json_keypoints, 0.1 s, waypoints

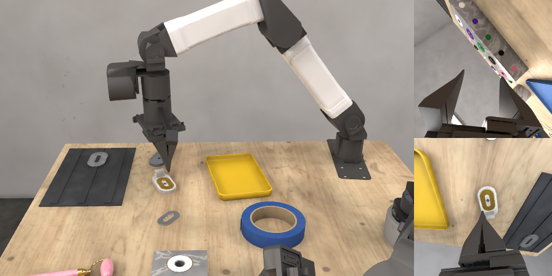R 457 -154 37, -1 -6 -100, 87 50 -3, 0. L 276 334 118, 87 -25 -42, -9 76 -64, 75. Camera 296 692 504, 8 -90 -42, -100 -9 0
{"right": {"points": [457.3, -147.2, 156.3, 448.0, -159.4, 36.9, 465.3, -149.4, 36.2]}, "left": {"points": [171.8, 364.0, 168.6, 272.3, 369.8, 87.8, 280.6, 297.4, 148.7]}}

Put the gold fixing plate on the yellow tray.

{"right": {"points": [458.9, -148.6, 149.6, 448.2, -161.4, 30.4, 465.9, -151.2, 29.4]}}
